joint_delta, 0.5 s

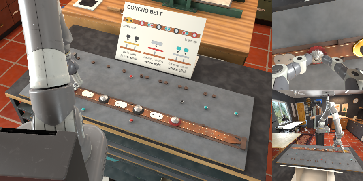R joints -16 37 0 114 -8 33 -53, 529 136 48, 0 0 -100, 50 87 0, 20, tips 0 -24 175, 30 101 173, 0 19 177, -30 100 173. Torso joints 829. Base. Camera -344 -231 958, 69 5 -73, 7 -100 1

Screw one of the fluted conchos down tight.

R372513348499683515979485t500504499i500500500m500496498r500500500 B500500500
